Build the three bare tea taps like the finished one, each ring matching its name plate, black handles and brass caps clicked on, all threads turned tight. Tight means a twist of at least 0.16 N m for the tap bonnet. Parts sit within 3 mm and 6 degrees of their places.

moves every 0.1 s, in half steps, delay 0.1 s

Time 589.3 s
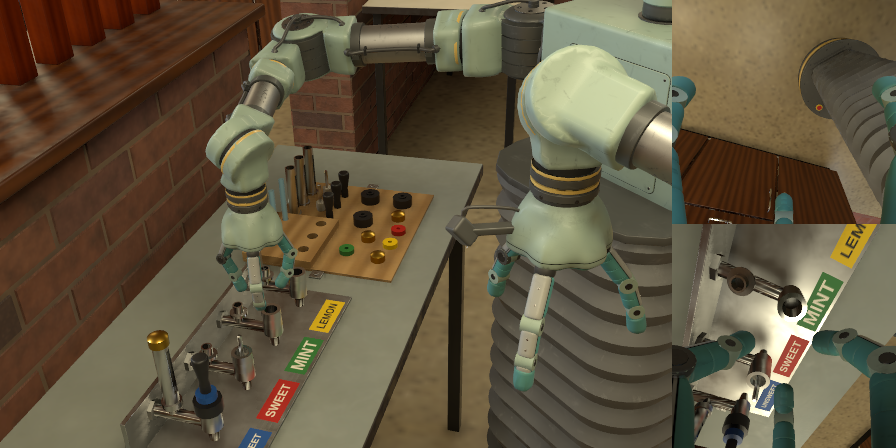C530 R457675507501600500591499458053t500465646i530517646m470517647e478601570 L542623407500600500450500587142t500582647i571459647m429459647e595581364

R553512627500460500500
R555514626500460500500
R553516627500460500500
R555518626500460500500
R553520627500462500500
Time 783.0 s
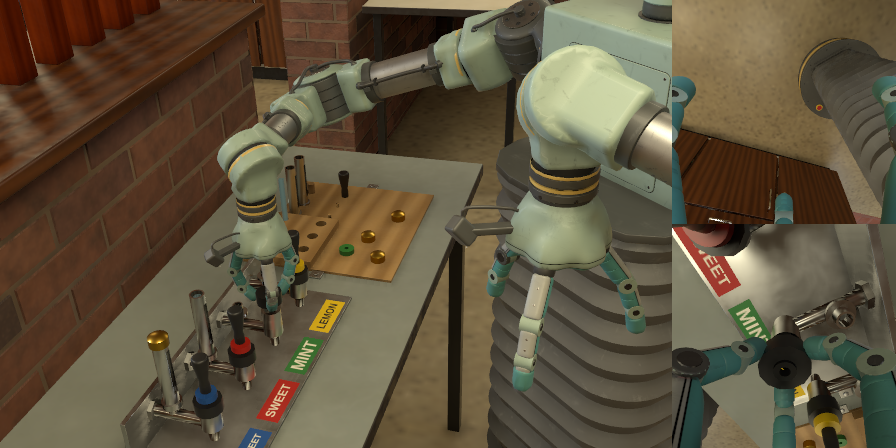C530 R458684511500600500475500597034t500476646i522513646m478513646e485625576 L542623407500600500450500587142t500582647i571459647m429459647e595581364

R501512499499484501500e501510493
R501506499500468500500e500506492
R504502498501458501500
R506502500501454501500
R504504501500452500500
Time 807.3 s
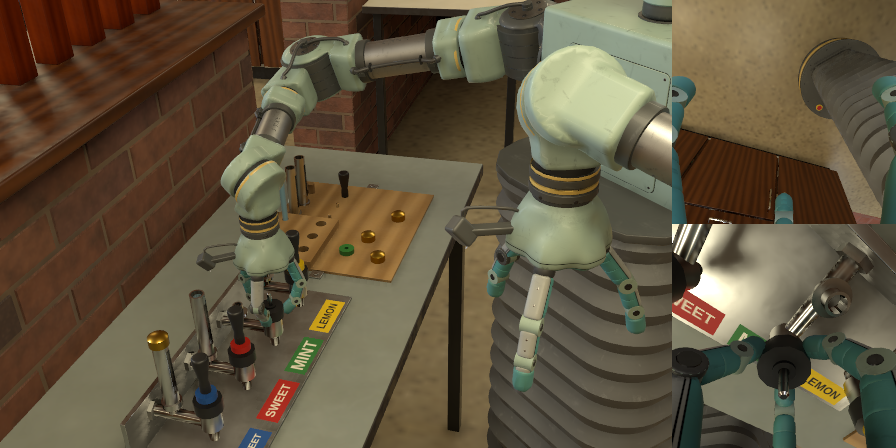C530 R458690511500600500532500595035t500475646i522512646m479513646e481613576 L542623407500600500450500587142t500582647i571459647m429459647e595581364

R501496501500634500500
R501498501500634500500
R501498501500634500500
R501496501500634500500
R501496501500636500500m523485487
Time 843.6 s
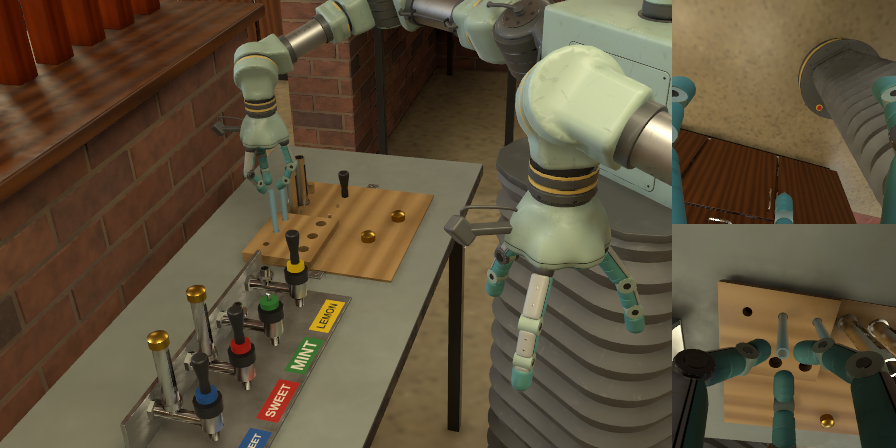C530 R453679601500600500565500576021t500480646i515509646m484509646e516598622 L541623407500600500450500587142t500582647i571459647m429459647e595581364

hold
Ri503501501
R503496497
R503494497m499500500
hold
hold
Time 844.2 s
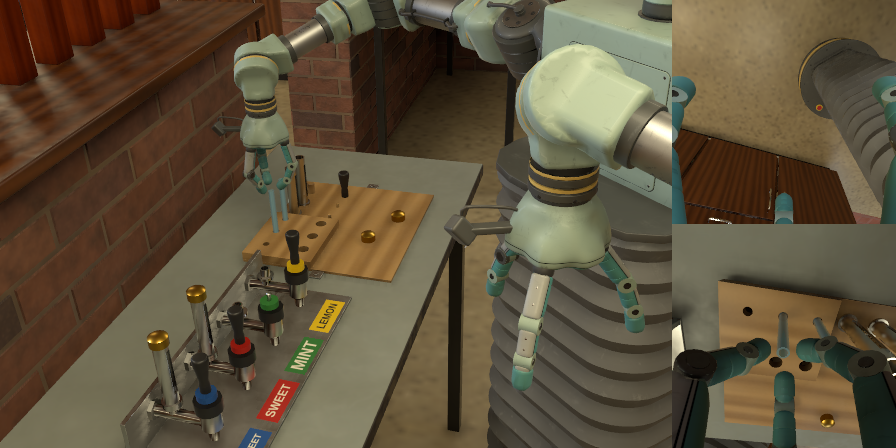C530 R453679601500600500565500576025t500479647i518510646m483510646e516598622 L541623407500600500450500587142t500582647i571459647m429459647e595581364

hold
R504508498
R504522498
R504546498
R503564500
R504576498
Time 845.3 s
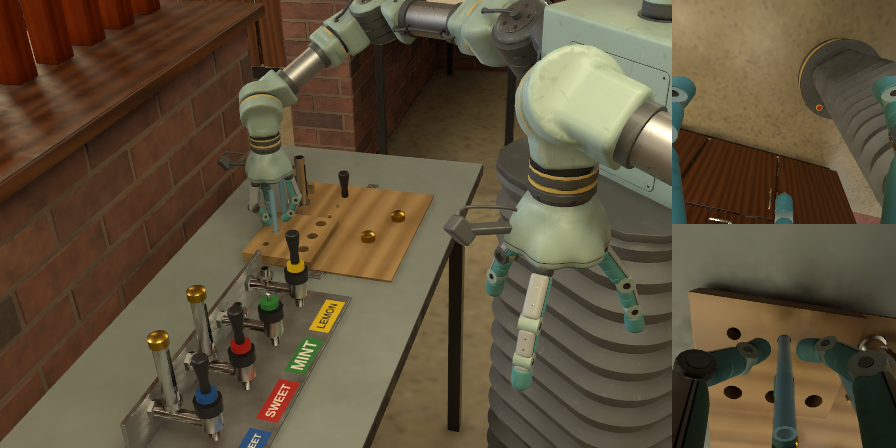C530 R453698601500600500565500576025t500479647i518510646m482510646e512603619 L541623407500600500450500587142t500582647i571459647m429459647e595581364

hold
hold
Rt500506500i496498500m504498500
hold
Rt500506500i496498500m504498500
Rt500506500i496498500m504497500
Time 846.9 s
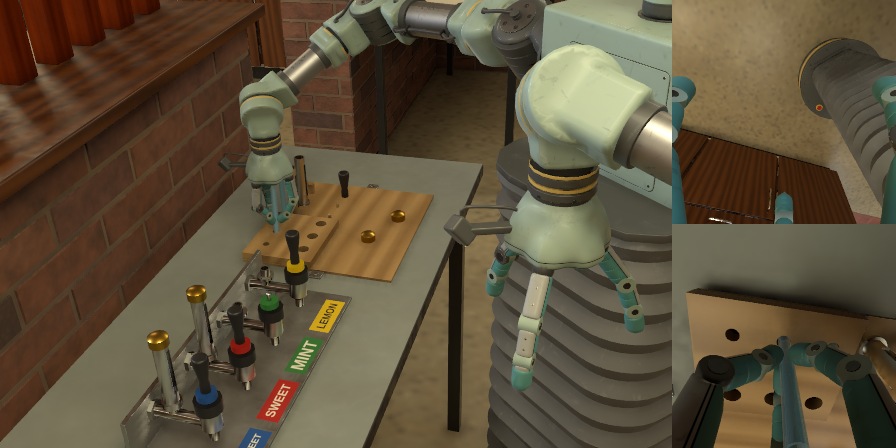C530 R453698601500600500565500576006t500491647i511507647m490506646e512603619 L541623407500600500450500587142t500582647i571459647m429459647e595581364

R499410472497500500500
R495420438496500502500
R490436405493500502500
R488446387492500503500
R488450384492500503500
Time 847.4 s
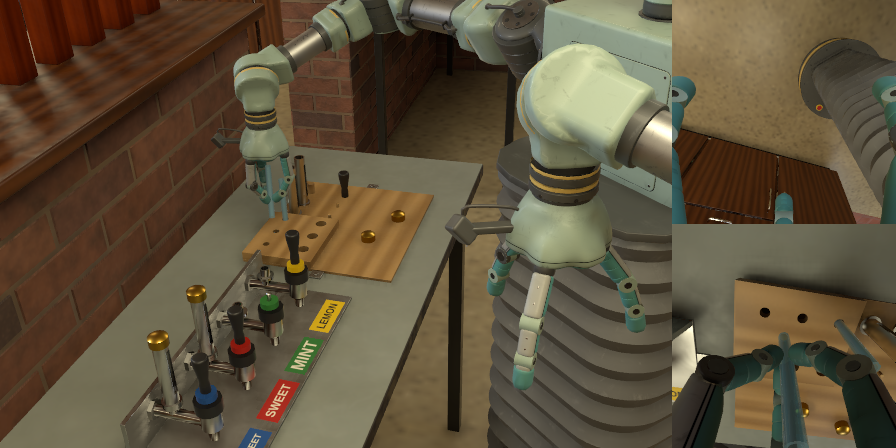C530 R452682592499600498565502576006t500491647i511506647m490506646e514600620 L542623407500600500450500587142t500582647i571459647m429459647e595581364

R490450383492500503500
R491454381492500503500
R490460380492500503500e452516460
R491472379492500503500e448516453
R488482376492500503500e443516446
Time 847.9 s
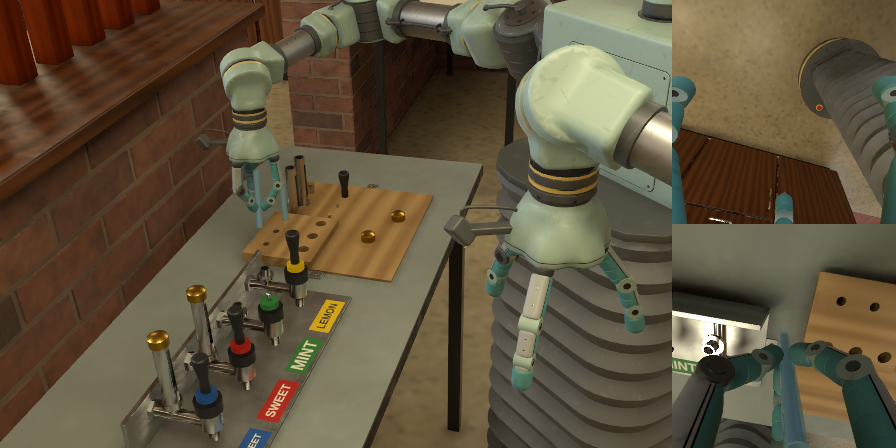C530 R450673567497600492565508576006t500491647i511506647m490506646e507603615 L542623407500600500450500587142t500582647i571459647m429459647e595581364

R489492374492500503500
R488496373490500505500
R489498374490500505500
R489500374490500505500
R490502380492500503500
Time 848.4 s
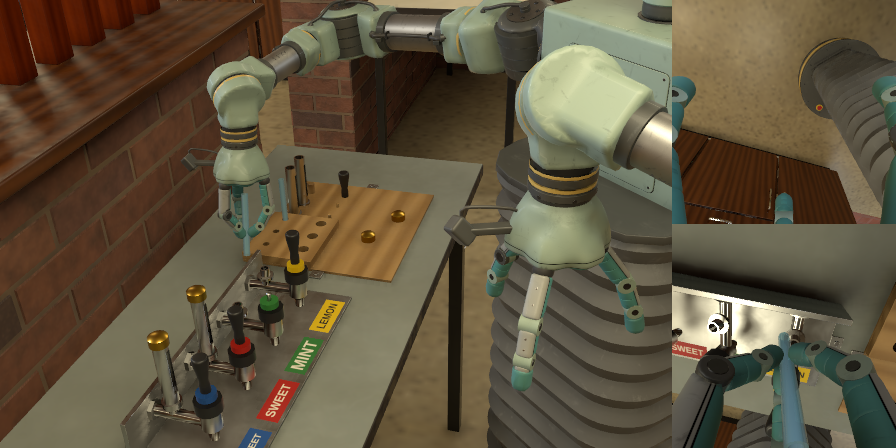C530 R447671540495599486565514575006t500491647i511506647m490506646e495607603 L541623407500600500450500587142t500582647i571459647m429459647e595581365

R490504391492500503500
R492510415
R497520445
R501522473
R503516491499500501500
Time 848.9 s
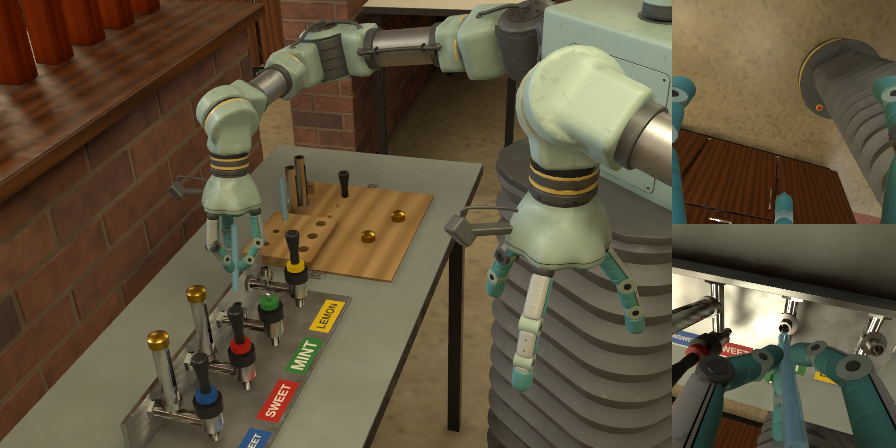C530 R445673519494598481565519574006t500491647i511506647m490506646e487611589 L541623407500600500450500587142t500582647i571459647m429459647e595581364

hold
hold
hold
hold
R501504499504500498500
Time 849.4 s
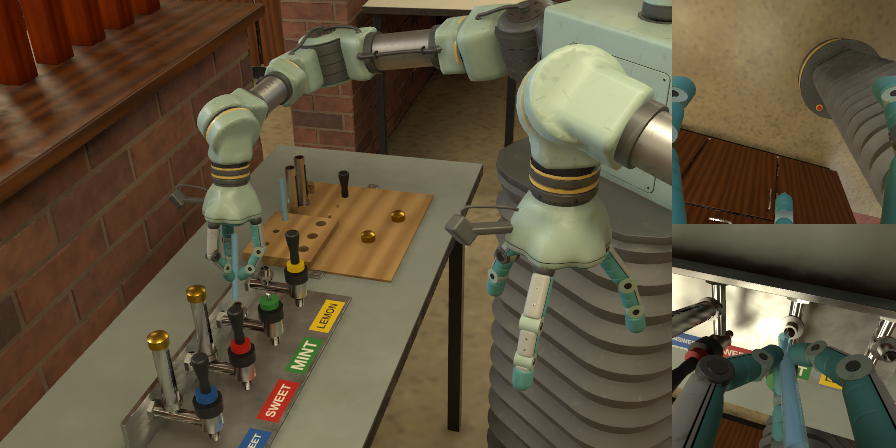C530 R445675518493598480564519574006t500491647i511506647m490506646e487613589 L542623407500600500450500587142t500582647i571459647m429459647e595581364

R501512496508500497500
R501516496
R503512497
R503508500
R503504503501500501500t500509495i487493492m512495494
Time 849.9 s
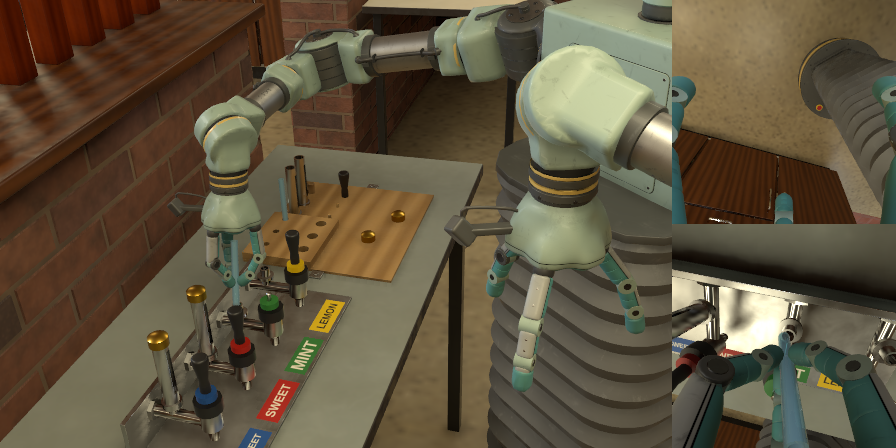C530 R444678517494599484565516575006t500491647i511506647m490506646e486613586 L541623407500600500450500587142t500582647i571459647m429459647e595581364

R506502505
R504500507503500500500
R503500500511500497500
R500500492521500492500
R497500483529500489500
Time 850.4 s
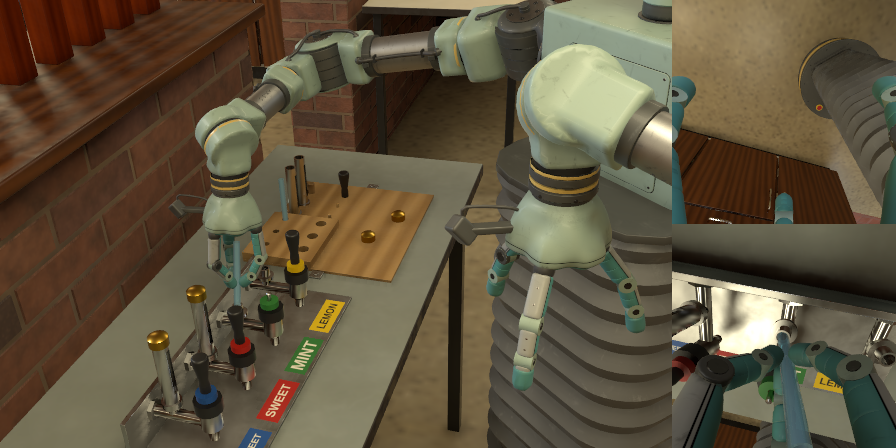C530 R445679518495599488565513575007t500491646i511507647m490506646e486614586 L542623407500600500450500587142t500582647i571459647m429459647e595581364

R495502482531500488500
R497508486524500492500
R500512492
R503514500
R504512501
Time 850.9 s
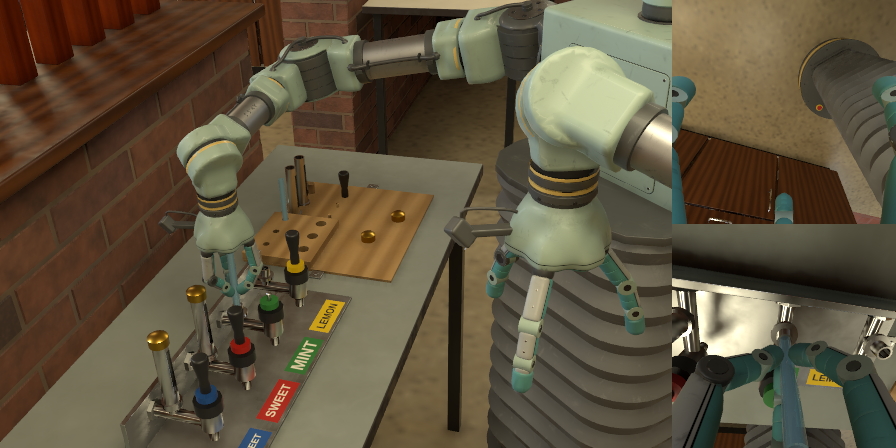C530 R444681515501600504565496576007t500491646i511507646m490506646e480612573 L541623407500600500450500587142t500582647i571459647m429459647e595581364

hold
hold
hold
hold
hold
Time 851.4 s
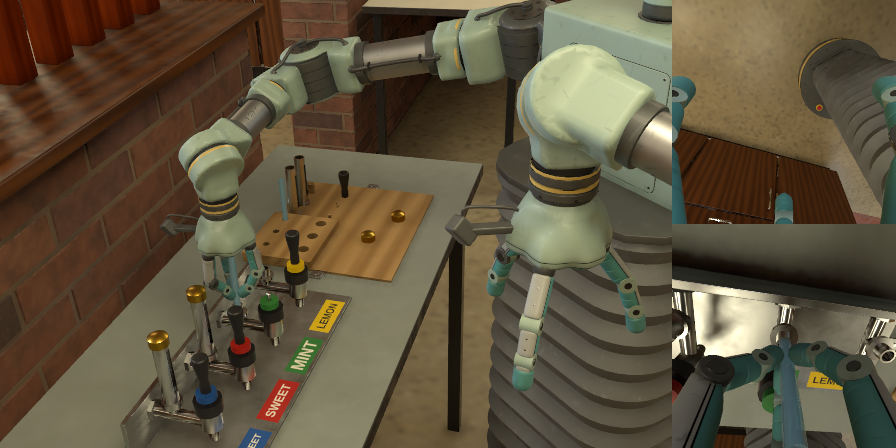C530 R444683516501600504565496576006t500491646i511507646m490506646e480613573 L542623407500600500450500587142t500582647i571459647m429459647e595581364

Rt500504498i493496496m506497497
R501496501t500499500i499500500m501500500
Rt500498500i501501500m499501500
R501492501t500498500i502501500m498501500
R503476500t500497500i503502500m497502500
R503454500t500491500i507504500m493504500
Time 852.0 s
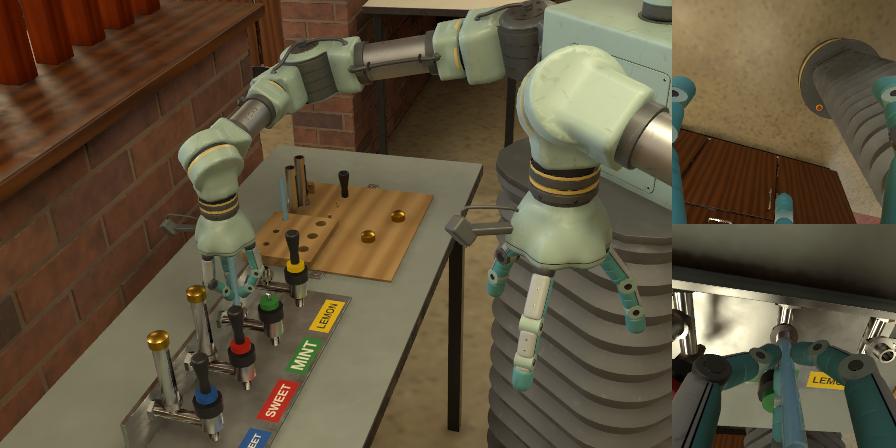C530 R444683516501600504565496576011t500489647i513508647m488507647e480613573 L542623407500600500450500587142t500582647i571459647m429459647e595581364

R503426500t500491500i506503500
R503404503i504502500m496502500
R503390506i501500500
R506394517
R511426552499498499500
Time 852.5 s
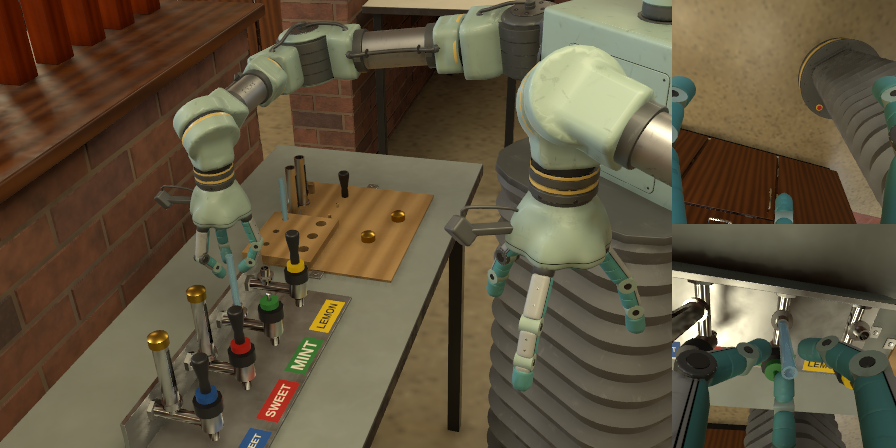C530 R444668516501600504565496576026t500479647i518511647m482510647e480605574 L542623407500600500450500587142t500582647i571459647m429459647e595581364

R517466590499496499500
R520496618499496499500
R522510628499494499500
R521512630
R522514628499494501500
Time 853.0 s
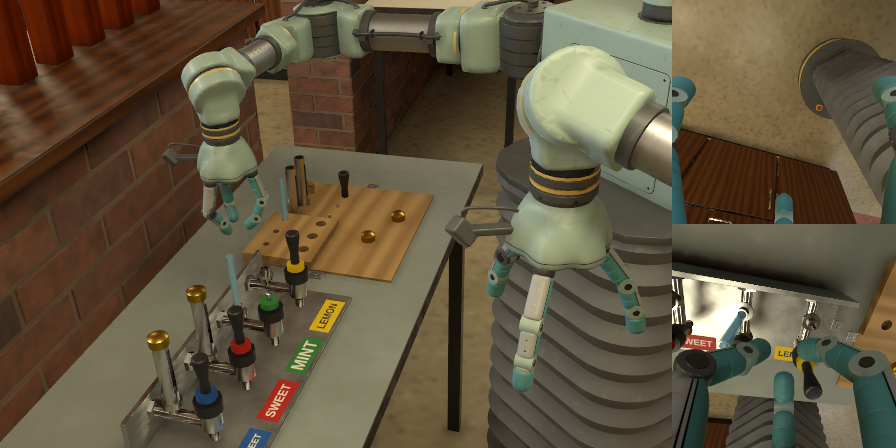C530 R446660533501600503563497577026t500479647i518510647m482510647e486600590 L542623407500600500450500587142t500582647i571459647m429459647e595581364

R522514625499496501500
R522516625499494501500
R522518625
R522520625500494500500
R522522625
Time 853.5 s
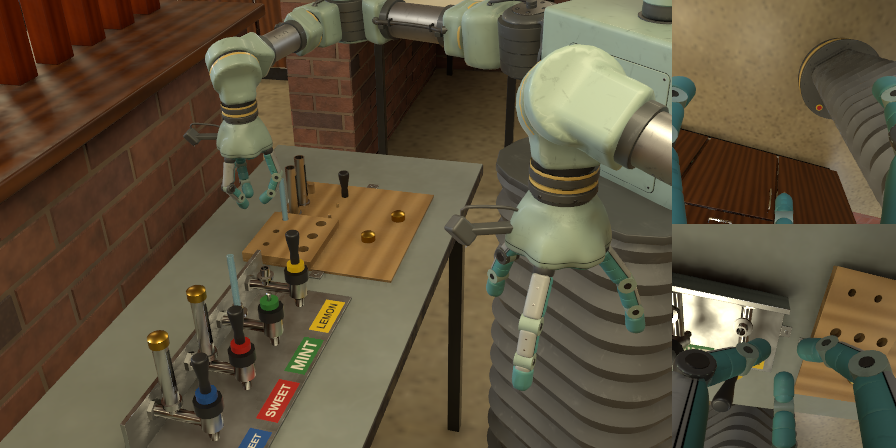C530 R450664561500600502560498580026t500479647i518510647m482510647e500600609 L542623407500600500450500587142t500582647i571459647m429459647e595581364

R522522625497494500500
R522524625
R523524624499496501500
R522526622500496500500
R522528620500494500500
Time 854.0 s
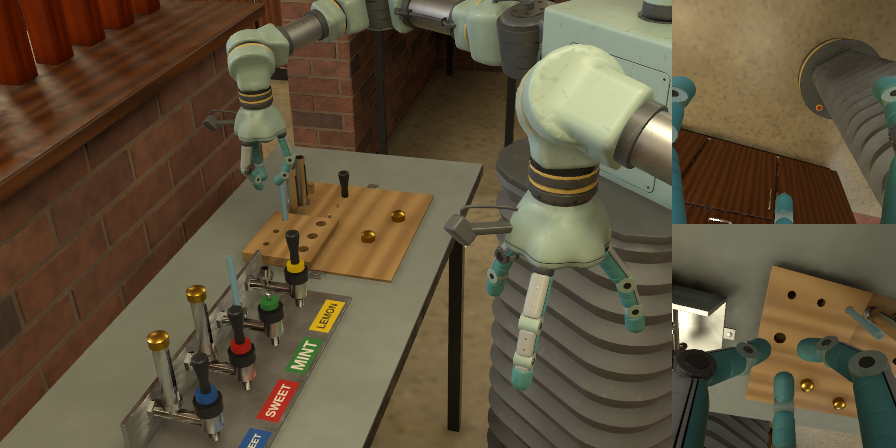C530 R454669588500600501557499582026t500479647i518510647m482510647e515598621 L542623407500600500450500587142t500582647i571459647m429459647e595581364

R519528611
R518526597499496501500
R513528568
R510530539
R505522515
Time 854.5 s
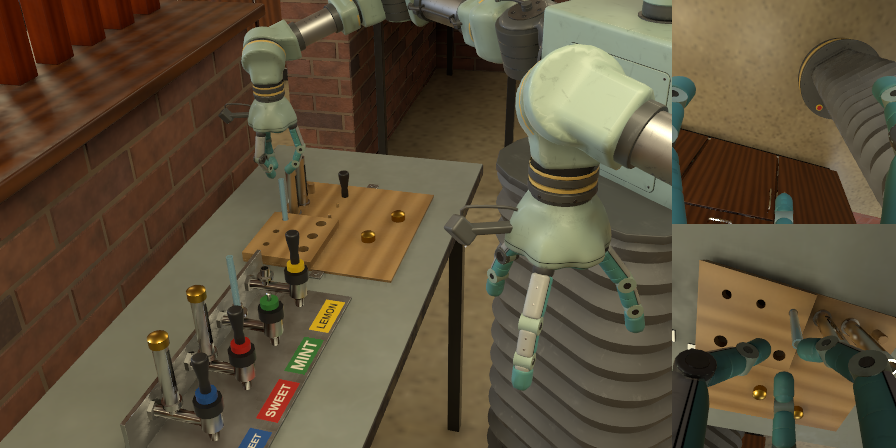C530 R457676610500600500555500584026t500479647i518510647m482510647e523596626 L542623407500600500450500587142t500582647i571459647m429459647e595581364

R503510506
hold
hold
hold
R504508498
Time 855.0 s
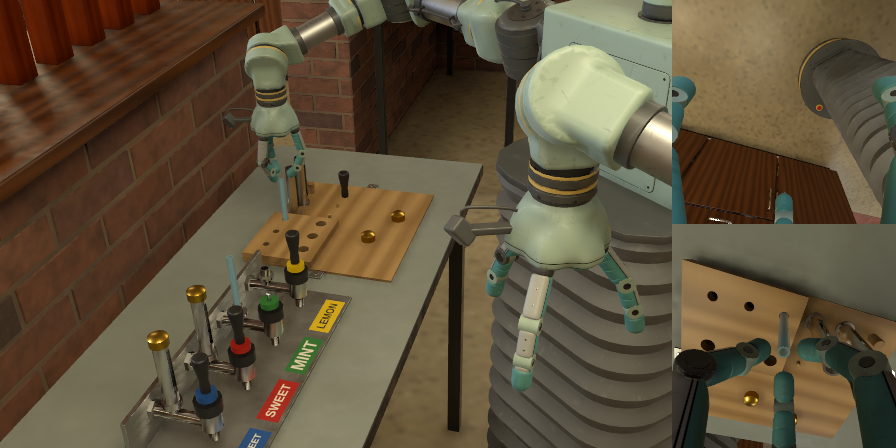C530 R457679612500600500555500584026t500479647i518510647m482510647e523596626 L541623407500600500450500587142t500582647i571459647m429459647e595581364

R503522500
R503546500
R501564499
R501578499
R503578500
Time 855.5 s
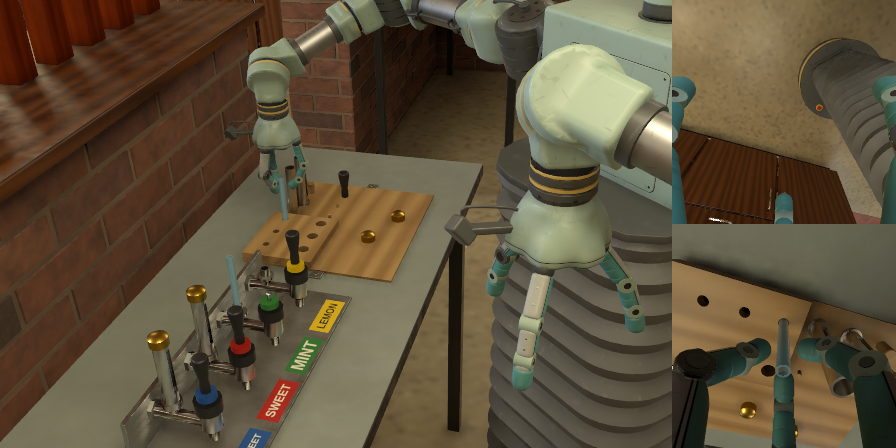C530 R457688613500600500555500584026t500479647i518510647m482510647e520598625 L542623407500600500450500587142t500582647i571459647m429459647e595581364

R503564500
R503544500
hold
R504506498
hold
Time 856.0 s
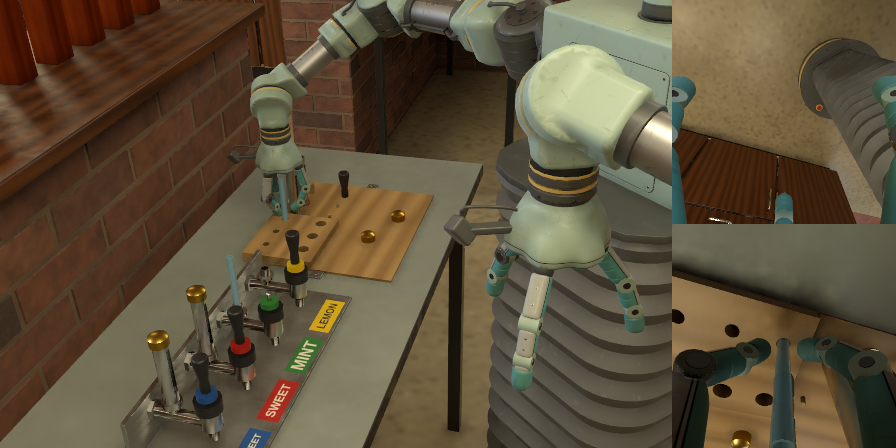C530 R457699613500600500555500584026t500479647i518510647m482510647e516601621 L541623407500600500450500587142t500582647i571459647m429459647e595581364

hold
hold
Rt500504500i496498500m504498500
Rt500505500
Rt500505500i495497500m505497500
Rt500505500i495497500m505497500
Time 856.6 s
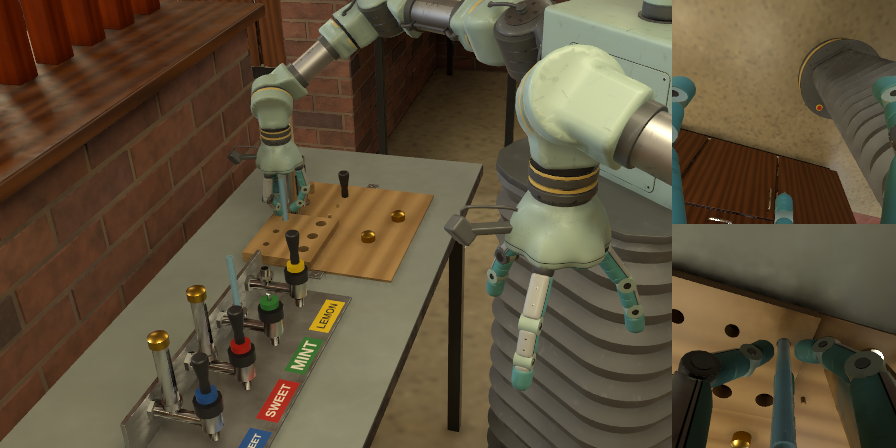C530 R457699612500600500555500584019t500483647i515509647m485509647e516601621 L541623407500600500450500587142t500582647i571459647m429459647e595581364

Rt500505500i495497500m505497500
Rt500505500i495497500m505497500
Rt500505500i495497500m505497500
Rt500502499i497498498m503498498
Rt500505497i492496495m508496495
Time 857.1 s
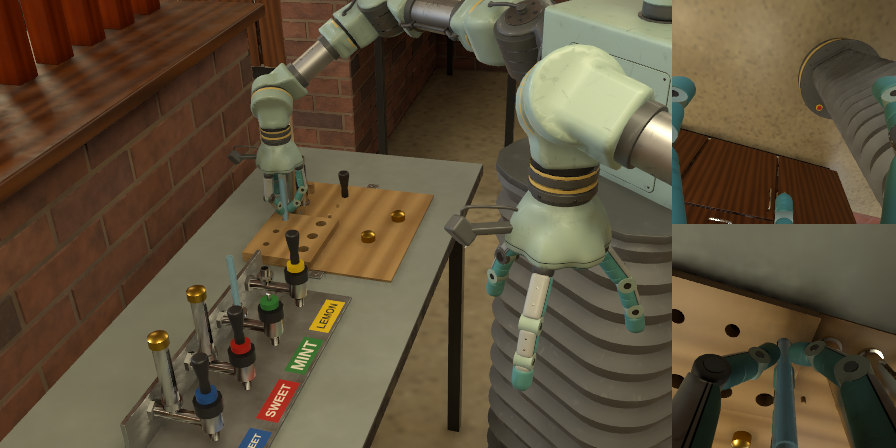C530 R457699612500600500555500584009t500488648i511506648m490506648e516601621 L542623407500600500450500587142t500582647i571459647m429459647e595581364

Rt500509495i488493492m512493492
R503494500t500510494i487493492m513493492
R503476500
R501454499t500509495m512493493
R501428496500502500500
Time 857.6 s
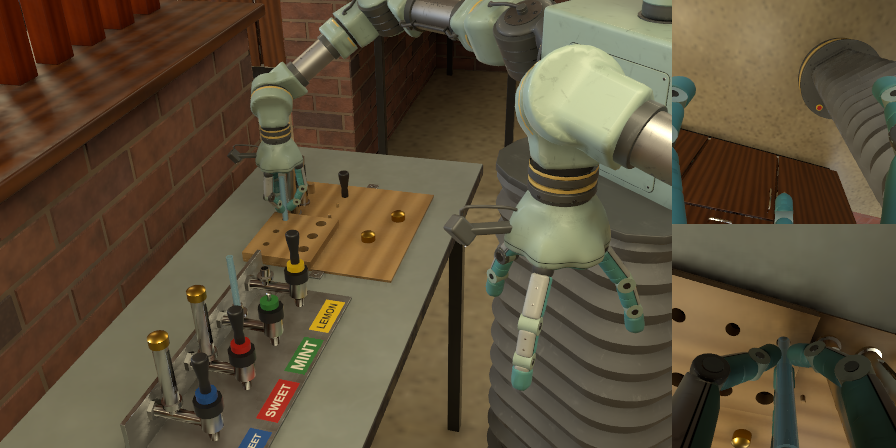C530 R457698613500600500555500584007t500489646i510506646m491506646e516601622 L541623407500600500450500587142t500582647i571459647m429459647e595581364

R504414487500506500500i488493493
R502422466499516501500
R501444443496528502500
R498462426493538502500
R496470419493542502500
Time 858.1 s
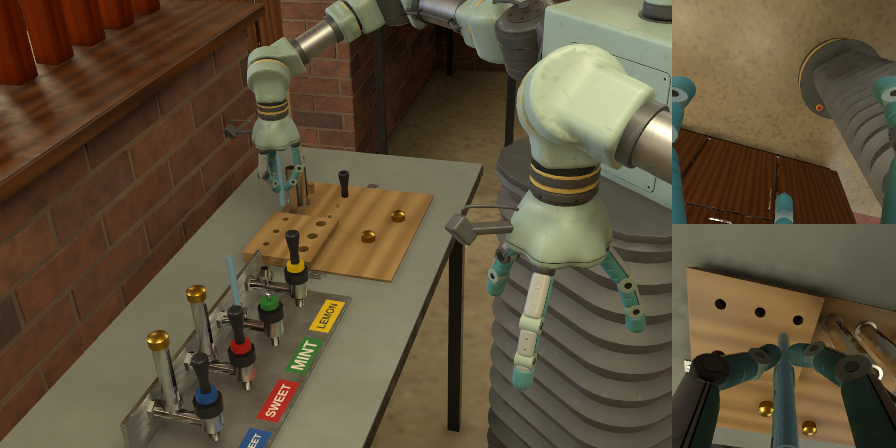C530 R457684606499600499563502578007t500489646i510506646m490506646e520597625 L542623407500600500450500587142t500582647i571459647m429459647e595581364

R496472419493542502500
R498474418492540500500
R498474421492540500500
R499474419492540500500
R498476421492540500500
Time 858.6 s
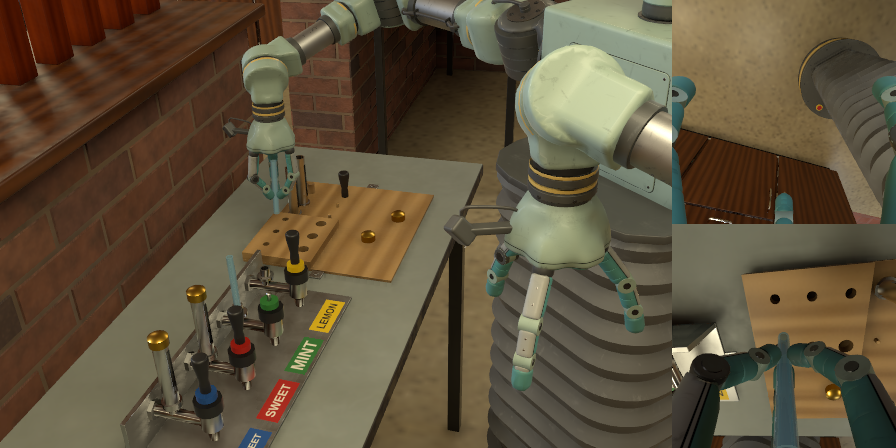C530 R456678589498600493583506555007t500489646i510506646m490506646e518598623 L541623407500600500450500587142t500582647i571459647m429459647e595581364

R499478419491540497500
R496478419491542497500
R499480419491542497500
R496480419490542499500
R499482419491540497500e464504477
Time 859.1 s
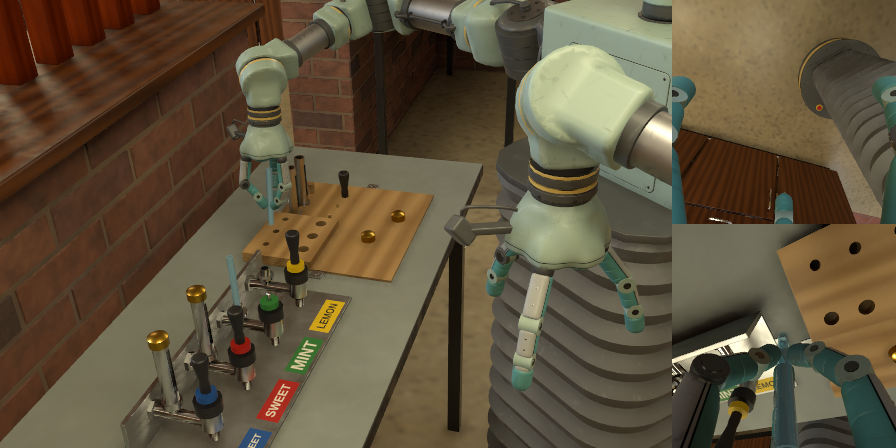C530 R455674572496599488596507527007t500489646i510506646m490506646e513599620 L541623407500600500450500587142t500582647i571459647m429459647e595581364

R498484421491540497500e461504474
R499488419491540497500e464504471
R498492421491540497500e461506469
R499494422490540496500
R498496426491538495500
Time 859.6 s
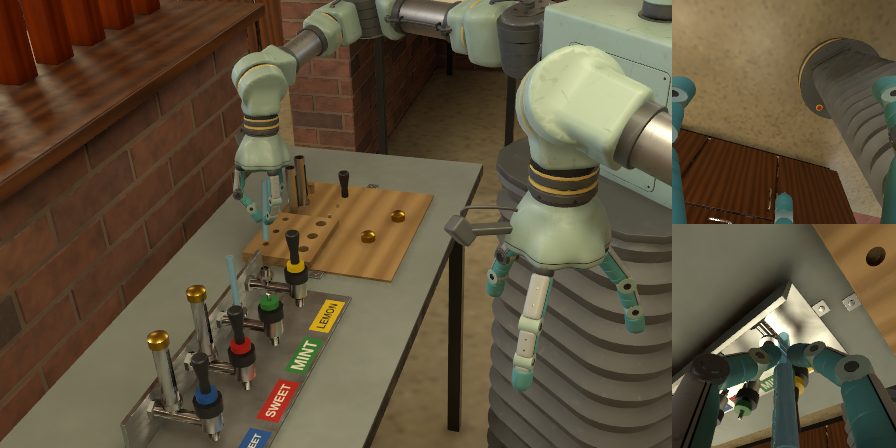C530 R454672555494598484600506497007t500489646i510506646m490506646e507600615 L542623407500600500450500587142t500582647i571459647m429459647e595581364

R500500436493532496500
R500510453494522497500
R502518472496514499500
R503518489
hold
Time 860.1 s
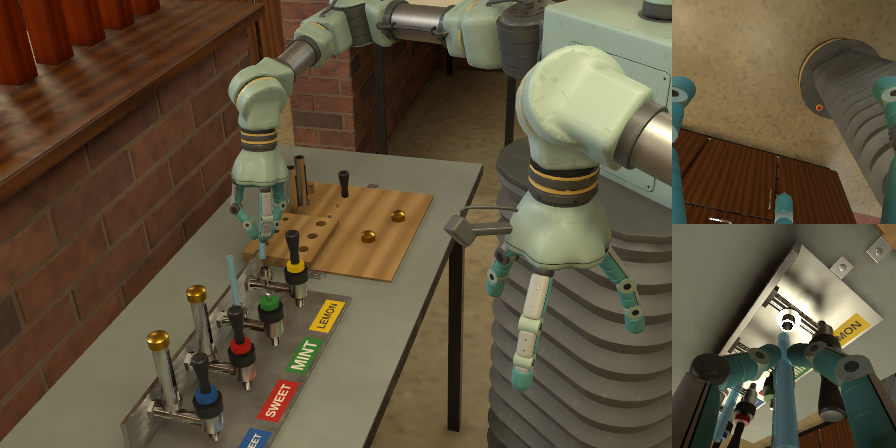C530 R454674544493598480598502478007t500489646i510506646m490506646e501602610 L541623407500600500450500587142t500582647i571459647m429459647e595581364

hold
hold
hold
R504506498
R503516497501500499500
R503520497
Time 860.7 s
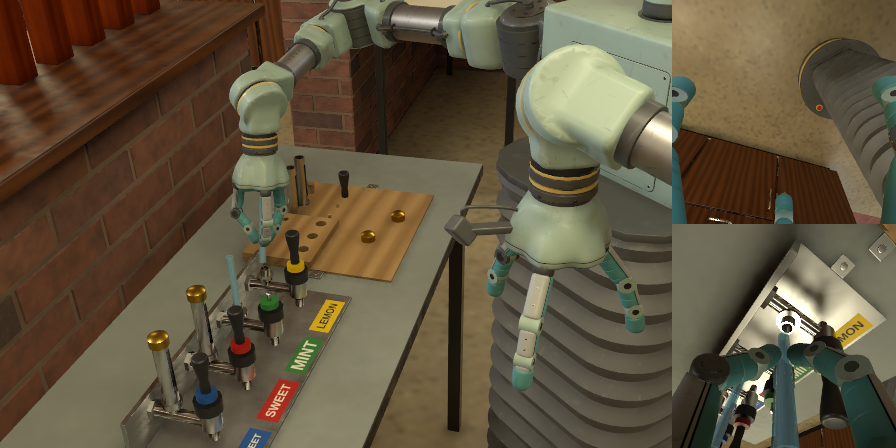C530 R454676544493598480597502477007t500489646i510506646m490506646e501602609 L542623407500600500450500587142t500582647i571459647m429459647e595581364

R501516499
R503508500
R504502501
R504500504
R506500505503500500500
